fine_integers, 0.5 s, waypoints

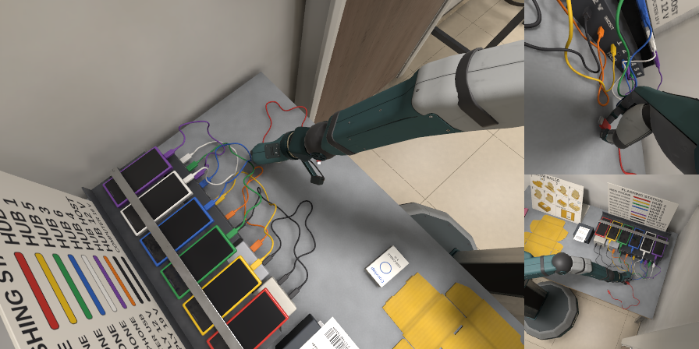R 650 337 14, 31 -20 -93, 56 83 1, 5, tips 14 32 124, 16 60 124, 7 45 64. Base. Camera 418 501 719, 27 -16 -95, -64 -77 -5
65020,33693,1415,8118,26541,-1461,484,1379,3250,12360,1571,5988,12430,686,4479,6418,0,0,0

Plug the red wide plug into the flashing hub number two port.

65994,34095,1317,15346,27064,-32,0,1600,3754,12238,1563,5849,12438,683,4491,6449,5,0,6
